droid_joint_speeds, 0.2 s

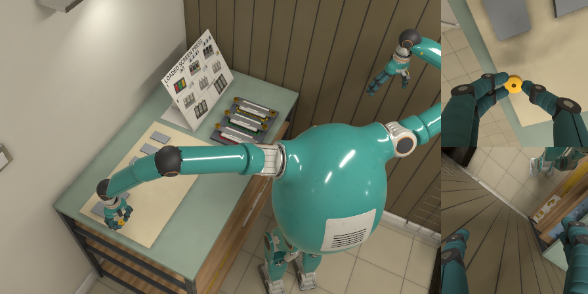R joints -17 109 63 122 -55 106 137, 267 -349 1153, 0 0 -100, 0 100 0, 126, tips 0 -75 146, 12 74 147, -12 74 147. L joints 56 117 -119 71 -23 47 -133, 93 767 854, 0 -1 -100, 45 -89 1, 16, tips 0 18 145, 12 -16 146, -12 -15 146. Torso joints 472. Base. Camera -711 571 2262, 60 -15 -79, -23 -97 0

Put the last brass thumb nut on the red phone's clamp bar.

[0.00, 0.02, 0.00, -0.01, 0.00, -0.01, 0.00, 0.00, 0.000, 0.000, 0.000, 0.000, 0.000, 0.000, 0.000, 0.000, 0.000, -0.13, 0.54, 0.88, 0.67, -0.96, 0.20, 1.28, 0.98, 0.000, 0.000, 0.000, 0.000, 0.000, 0.000, 0.000, 0.000, 0.000, 0.000, 0.000, 0.000, 0.00]
